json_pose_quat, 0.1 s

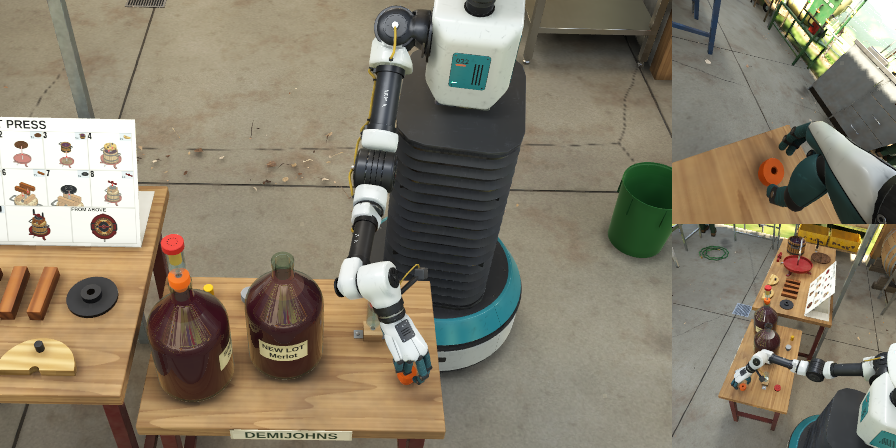R 674 -45 61, 0 1 -100, 70 71 0, 52, tips 15 14 124, 24 81 125, 6 80 125, -10 40 67, -21 39 60. Base. Camera 1652 -68 1483, -69 -11 -72, -17 98 2
{"arm": {"position": [0.674, -0.045, 0.061], "rotation": [0.002, -0.379, -0.925, -0.003], "gripper": 0.052, "thumb": [0.015, 0.014, 0.124], "index": [0.024, 0.081, 0.125], "middle": [0.006, 0.080, 0.125], "ring": [-0.010, 0.040, 0.067], "little": [-0.021, 0.039, 0.060]}, "base": [0.000, 0.000, 0.000]}

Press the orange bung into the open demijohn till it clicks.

{"arm": {"position": [0.674, -0.046, 0.059], "rotation": [0.002, -0.380, -0.925, -0.003], "thumb": [0.015, 0.013, 0.124], "middle": [0.006, 0.081, 0.125]}}
